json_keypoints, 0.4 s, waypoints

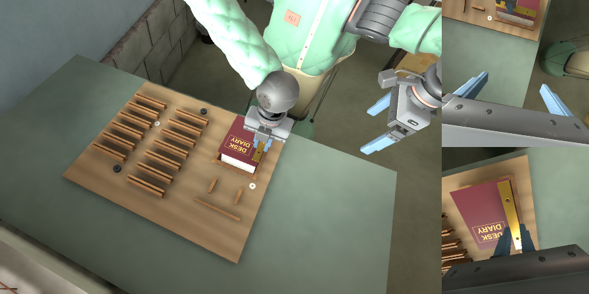R 703 149 938, 0 0 -100, -19 98 0, 19. L 605 357 1074, 5 -24 -97, -98 -19 0, 110. Base. Camera 1087 260 1530, -45 -29 -85, -57 82 2
{"right": {"points": [702.9, 148.8, 1058.0, 706.5, 129.8, 938.0, 698.9, 168.1, 938.0]}, "left": {"points": [599.2, 385.1, 1190.7, 540.9, 344.5, 1074.2, 668.6, 368.7, 1074.4]}, "base": [0.0, 0.0, 0.000]}

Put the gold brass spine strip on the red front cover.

{"right": {"points": [702.7, 145.9, 1051.8, 705.0, 135.8, 931.8, 701.4, 155.6, 931.7]}, "left": {"points": [599.2, 384.5, 1190.8, 541.0, 344.2, 1074.1, 668.7, 368.2, 1074.5]}, "base": [0.1, 0.1, -0.001]}
